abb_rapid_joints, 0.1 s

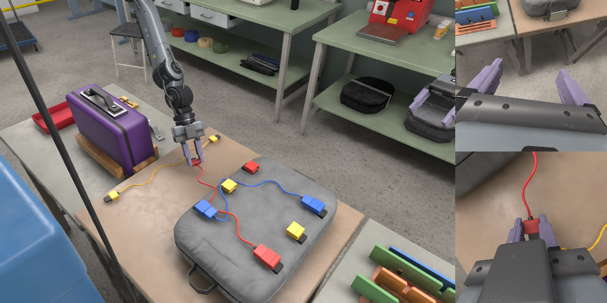R joints -32 54 -27 103 -4 -16 35, 263 -319 58, 48 26 -84, 47 -88 0, 29. L joints -46 100 -49 115 38 19 -147, 186 382 220, 46 -60 -66, -85 -50 -13, 94. Torso joints 644. Base. Camera 982 -167 747, -74 -5 -67, -7 100 0
T_ROB_R: MoveAbsJ [-32.2,53.9,-27.1,102.8,-4.1,-16.2,35.4], vmax, fine, tool0;
T_ROB_R: g_MoveTo 28.9;
T_ROB_L: MoveAbsJ [-45.6,100.4,-48.9,115.0,37.8,19.4,-147.2], vmax, fine, tool0;
T_ROB_L: g_MoveTo 94.0;
Set_torso [643.5];
Set_base [0.0,0.0,0.0];

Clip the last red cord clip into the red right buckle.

T_ROB_R: MoveAbsJ [-35.1,58.2,-26.4,113.4,-5.7,-23.7,36.5], vmax, fine, tool0;
T_ROB_R: g_MoveTo 0.1;
T_ROB_L: MoveAbsJ [-45.5,100.4,-48.9,115.0,37.9,19.4,-147.1], vmax, fine, tool0;
Set_base [0.1,0.1,0.0];
